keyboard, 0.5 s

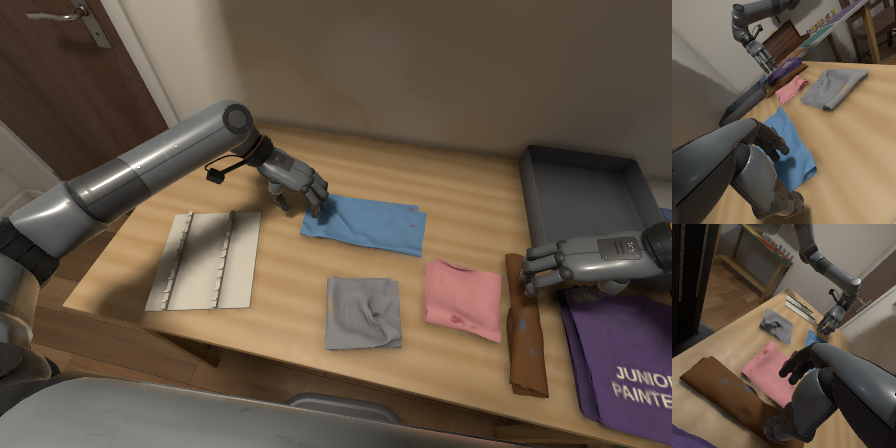R 356 469 195, 1 100 1, -97 1 24, 60, tips 17 9 124, 27 84 125, 6 85 125, -16 85 121. L -78 524 410, 10 99 -2, -97 10 22, 54, tips 17 -12 123, 27 -82 124, 6 -82 124, -16 -82 121. Base. Head 8 55. Camera 580, 0 82 57, 100 0 0

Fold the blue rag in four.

R> x1 L> d1 r4 w5 j1 thumb 0 1 0 ring 0 -1 0
